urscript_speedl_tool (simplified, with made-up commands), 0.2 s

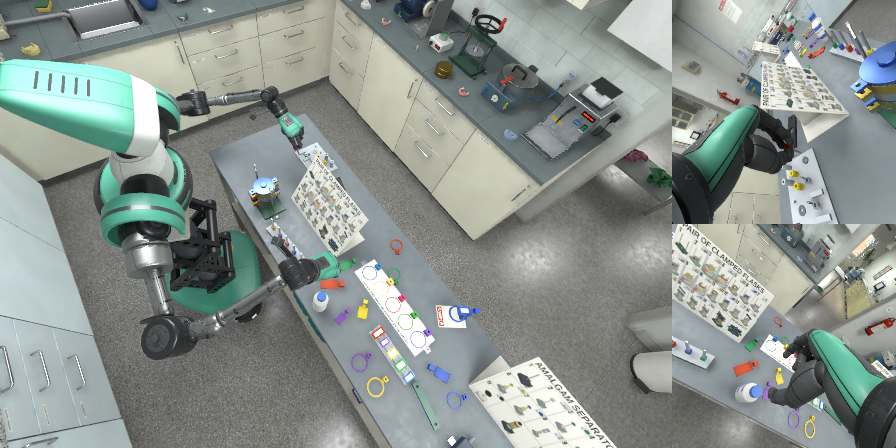R 46 893 300, 0 100 0, 80 0 60, 36, tips 15 12 124, 15 81 125, 7 44 74, -10 40 66, -22 39 59. L -68 1023 892, 27 96 -4, -59 20 78, 3, tips 15 -37 123, 23 -53 125, 6 -56 125, -10 -43 56, -22 -42 50. Base. Camera 1214, 9 88 46, 99 -10 0

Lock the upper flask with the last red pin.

right: speedl(in_tool([0.000, 0.000, 0.000, 0.00, 0.00, 0.00]), a=5)
right: rq_move(161)
right: set_thumb([0.000, 0.000, 0.000])
right: set_index([0.000, 0.000, 0.000])
right: set_middle([0.000, 0.000, 0.000])
right: set_ring([0.000, 0.000, 0.000])
right: set_little([0.000, 0.000, 0.000])
left: speedl(in_tool([0.256, -0.002, -0.125, -0.10, 0.29, 0.84]), a=5)
left: rq_move(255)
left: set_thumb([0.000, 0.000, 0.000])
left: set_index([0.000, 0.000, 0.000])
left: set_middle([0.000, 0.000, 0.000])
left: set_ring([0.000, 0.000, 0.000])
left: set_little([0.000, 0.000, 0.000])
set_base([0.000, 0.000, 0.00])
